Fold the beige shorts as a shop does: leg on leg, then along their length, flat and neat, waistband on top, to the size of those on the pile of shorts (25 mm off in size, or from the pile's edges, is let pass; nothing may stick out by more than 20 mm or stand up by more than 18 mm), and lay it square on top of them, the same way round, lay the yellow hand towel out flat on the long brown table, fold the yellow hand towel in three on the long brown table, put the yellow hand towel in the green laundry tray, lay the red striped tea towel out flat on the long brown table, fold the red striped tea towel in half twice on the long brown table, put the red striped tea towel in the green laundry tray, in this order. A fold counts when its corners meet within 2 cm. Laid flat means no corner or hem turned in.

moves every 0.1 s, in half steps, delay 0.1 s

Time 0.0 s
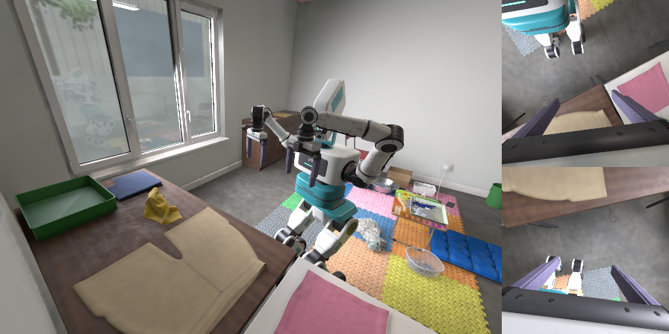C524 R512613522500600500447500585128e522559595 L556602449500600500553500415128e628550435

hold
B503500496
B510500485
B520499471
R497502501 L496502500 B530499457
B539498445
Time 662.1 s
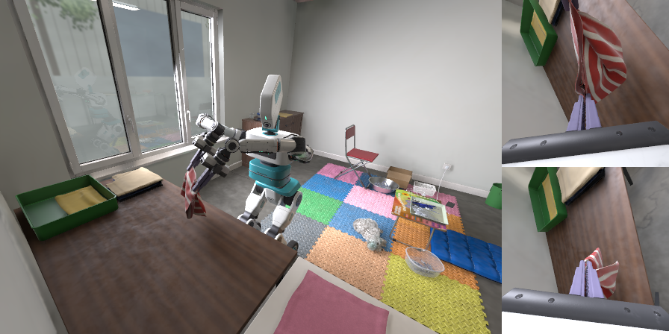C524 R423622502446577465570564533004e427575594 L442625456439577480570564532004e557576484

hold
hold
hold
hold
hold
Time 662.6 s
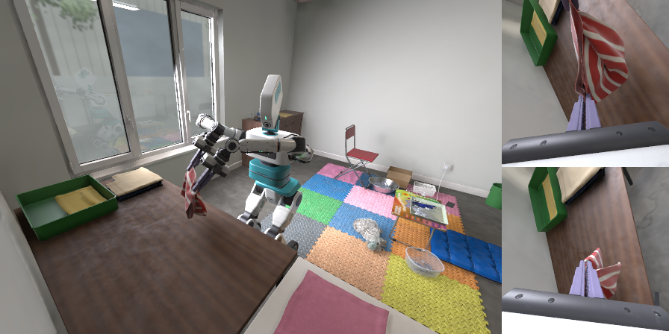C524 R423622502446577465570564533004e427575594 L442625456439577480570564533004e557576484

hold
hold
hold
hold
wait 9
R496510509497510501500 L480508507496508500500
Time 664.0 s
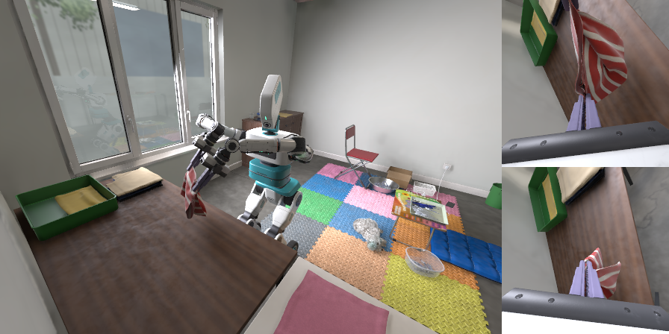C524 R423622502446577465570564533004e427575594 L442625456439577480570564533004e557576484

R494520521496520500500 L460514515491516501500
R492524525496522500500e502498501 L451518515491518501500
R492522525495522502500 L454516514491520501500
R494520526495522502500 L453516516491520501500
R492522525496522500500 L453516516489518500500
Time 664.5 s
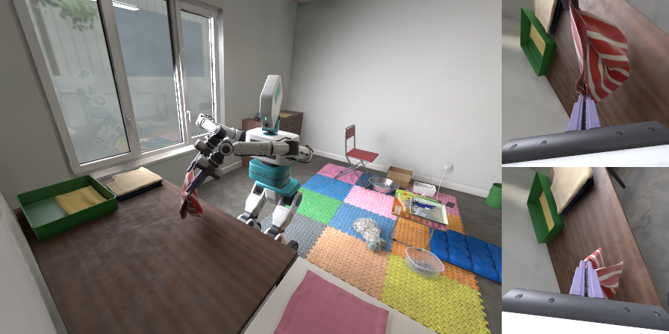C524 R422626507440575470573566519004e427575594 L432628459437576484573565519004e549581486

R492524525496524500500 L453516516489518502500
R498526523496522500500 L456518513490518503500
R514534508496520499500 L479530505492516499500
R532544495497518497500 L501544496493514497500
R542550491497516497500 L513548490494512498500
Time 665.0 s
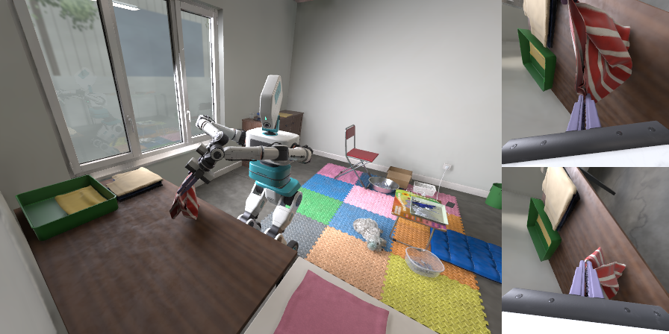C524 R421634513435574480575566500004e427578590 L422634463434575488575566500004e539589489

R543550489497514497500 L514550491495512496500
R540550490498514495500 L514550492495512496500
R542552491498516495500 L513552494495512496500
R543552489498516495500 L514552492493512495500
R543550489498516495500 L512548492493514495500
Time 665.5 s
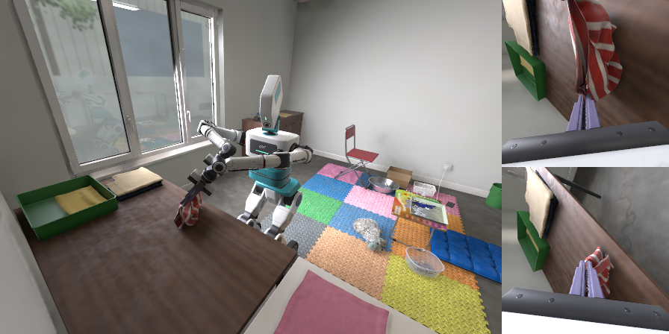C524 R433648510436576488576563487004e432583577 L425648461435576492576564488004e541596485

R541542488498514495500 L514544492495514496500
R541536488496514494500 L517538494496512494500
R544534487496514494500 L519534496494512493500
R544536487496514494500 L518534498494514493500
R544536487496514494500 L519536496496514494500
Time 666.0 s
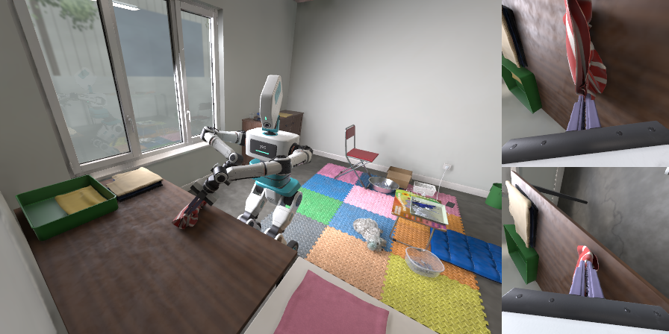C524 R445659506438578495577559475004e439590566 L429659459438579496577559475004e543602483

R544534487494514493500 L517534496496514494500e503510499
R544534487494514493500 L517534496493514495500
R542534486496514494500 L517532496493514495500
R537526487496512494500 L516528498496512494500
R532518489495510496500 L514518497496510494500
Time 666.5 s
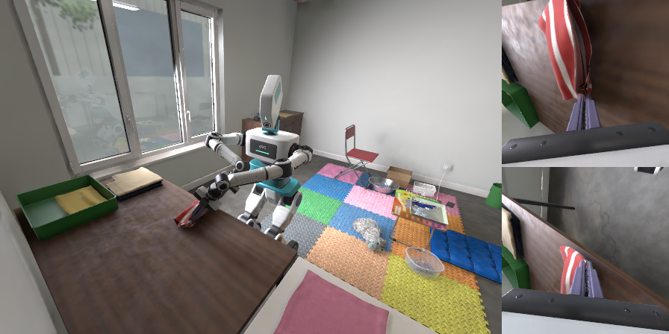C524 R457669503442582501575553462004e447597558 L434669458442582500575553461004e544606482

R530514490495510496500 L513514499495510496500
R530516490496510494500 L514514497495510496500
R528516487496510494500 L514516497496510494500
R528514487495508496500 L513514499496510494500
R527510491495508496500 L513510501497508497500
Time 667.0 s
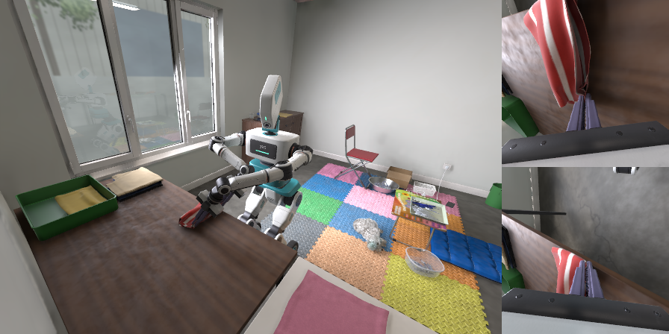C524 R465674499446584503573548452004e453601553 L438674457446584502573548452004e544608482

R524506492495506496500 L511508498497506497500
R521506491497506497500 L511508498498506495500
R519506490497506497500 L511508498498506495500
R513504494499504497500 L509508499
L504506500498502499500
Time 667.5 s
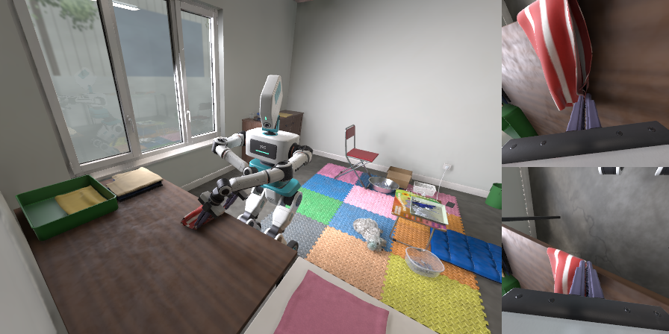C524 R472676497449586503571544445004e458604551 L441675457449586504571544446004e545608481

hold
hold
R503500503501504498500 L501504503501502498500
R507500505501506498500 L501504509501506496500
R507500505503508499500 L499504513501508496500
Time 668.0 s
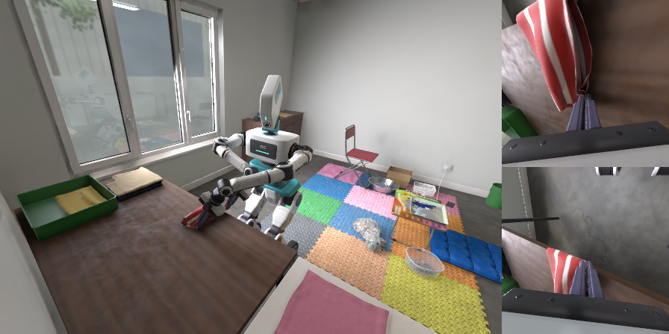C524 R472676497450586504571544445004e458604550 L442675458449586504571544445004e546609481

R507500505503508497500 L498502512501508496500
R508500507501508496500 L498502512503508499500
R508500507501506498500 L499502513503506499500
L500500506
R502500501502502501500 L499500502500502500500
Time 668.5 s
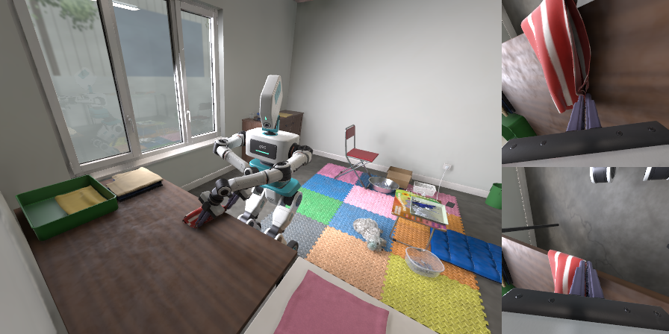C524 R474676499452587509568544441004e460605550 L442676461452587510568544441004e543610482

hold
hold
R503498499498500499510 L501498498500500500510
R504494495498500499518 L504494495500500500518
R507492494 L507492494
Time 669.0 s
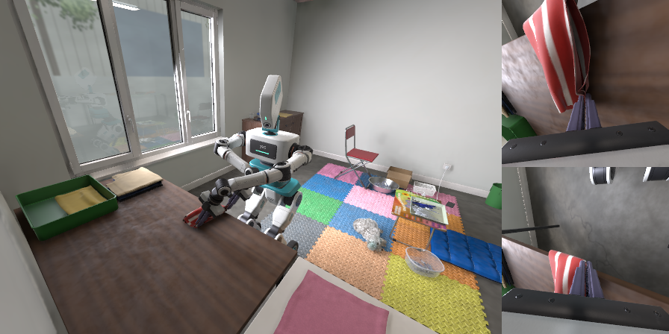C524 R475676499452587510567544440004e460605550 L442676461452587510567544440004e543610483

R507492494500500500529 L506492496500500500529
R506494496 L506492496
R506494496500500500516 L506492496500500500511
R506492496 L507492494
R506492496500500500512 L506492496500500500511
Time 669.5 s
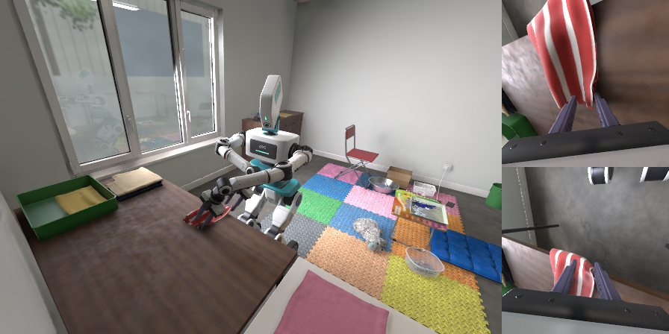C524 R476674497452587509567544440043e462604549 L443674460452587510567544441044e545608481

R506494496 L506492496
R506492496 L506490496
R506482496 L508480495
R505472498500500500503 L510470497500500500503
R504466500e508468501 L510464497
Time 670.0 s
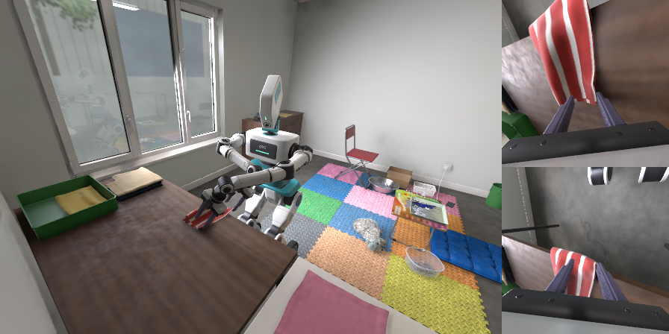C524 R478671496452587510567544440055e464602548 L445670458452587510567544441055e547607480

R504466500e512456502 L510464497
R504466500 L510464497
R502468501500498500500 L511466498500498500500
R495476513500490500500e484470513 L513478499502492501500
R488484530501480503503e467458524 L516488502506482502503
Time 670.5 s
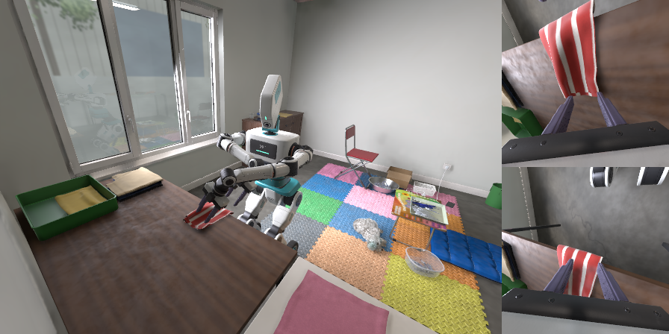C524 R479662496452587509568544441058e466594549 L448661458452587510568544441058e550601479

R486488537500474504500e459462527 L518494505509478505500
R486488537500472504500 L518492503509478505500
R484490535500474504500 L522496504507480503500
R481492531499474502504 L522494509507480505500
R481492531501474503500 L522492509507478505500
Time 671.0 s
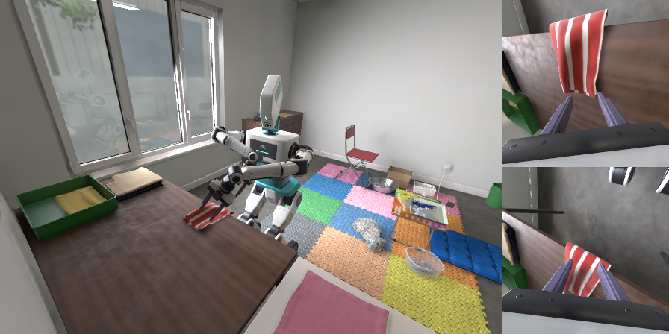C524 R475658505448585497578546458061e456585556 L453658458447585505576550457061e561598475

R482492530500474504500 L522492509507478503500
R481494527500476504500 L524494511509480504500
R479496526500476504500 L525496512509480505503
R480496524501474503500 L525496514507478505500
R478496524501474503503 L524496516507478503500e532474501
